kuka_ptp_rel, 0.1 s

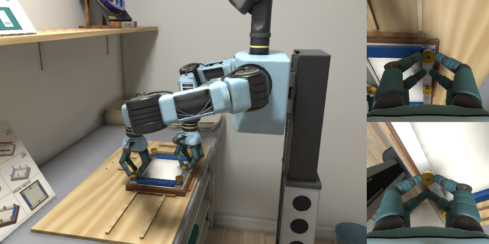R joints 79 23 -105 124 -109 81 -50, 282 -22 887, 0 -1 -100, 90 -43 1, 20, tips 18 -17 130, 19 18 131, -19 6 127, -19 -7 127. L joints 80 32 -98 99 -101 79 69, 451 91 891, 0 0 -100, 100 1 0, 21, tips 19 19 131, 19 -18 131, -19 -10 128, -19 10 128. Torso joints 736. Base. Camera 56 1143 1403, 20 -94 -29, -98 -21 0

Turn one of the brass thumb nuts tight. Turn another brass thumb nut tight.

R: PTP_REL {A1 -1.58, A2 -0.40, A3 1.11, A4 -0.19, A5 -0.72, A6 1.25, A7 12.24}
R: GRIP(5.2)
R: SET_thumb({thumb_x 0.5, thumb_y -1.2, thumb_z 1.0})
R: SET_index({index_x 0.0, index_y 2.0, index_z 1.0})
R: SET_middle({middle_x 0.0, middle_y 1.8, middle_z 0.2})
R: SET_ring({ring_x 0.0, ring_y -1.8, ring_z 0.2})
L: PTP_REL {A1 0.97, A2 0.51, A3 -1.19, A4 1.07, A5 0.43, A6 -0.71, A7 -11.39}
L: GRIP(5.8)
L: SET_thumb({thumb_x 0.0, thumb_y -1.0, thumb_z -0.1})
L: SET_index({index_x 0.0, index_y 1.9, index_z -0.5})
L: SET_middle({middle_x 0.0, middle_y 1.6, middle_z -1.2})
L: SET_ring({ring_x 0.0, ring_y -1.6, ring_z -1.2})
